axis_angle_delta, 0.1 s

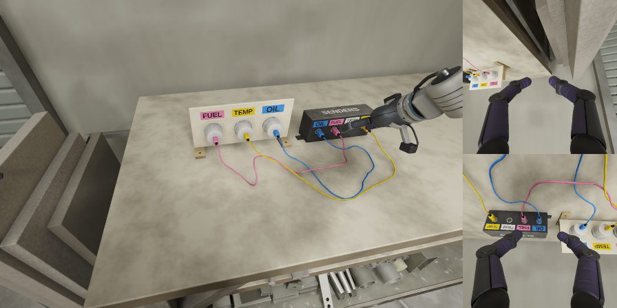R 516 -444 163, 67 0 -74, 0 100 0, 60, tips 0 -38 146, 0 38 147. L 456 361 209, 71 -27 -65, 35 94 -1, 29, tips 0 23 146, 0 -22 147. Base. Head -11 40. Camera 101 -17 490, 75 -15 -65, -20 -98 0

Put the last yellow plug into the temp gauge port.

done
